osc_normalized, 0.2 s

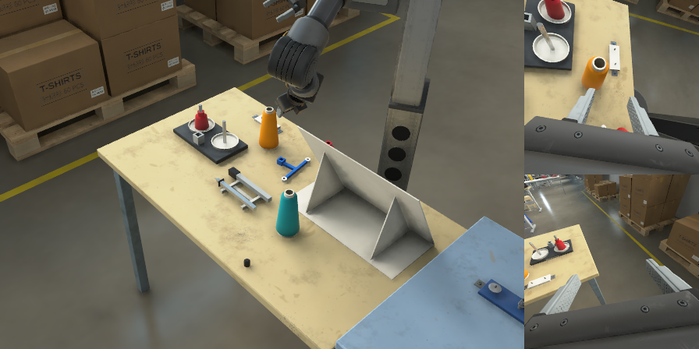R 461 -277 252, 69 58 -42, 68 -73 10, 110. L 241 266 179, 34 -50 -80, -67 -73 16, 55. Camera -158 1782 1211, 23 -73 -64, -95 -31 1

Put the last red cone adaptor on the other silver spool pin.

[0.000, 0.000, 0.000, 0.000, 0.000, 0.000, -1.00, -0.285, 0.004, -0.090, 0.039, -0.011, -0.102, 0.00]
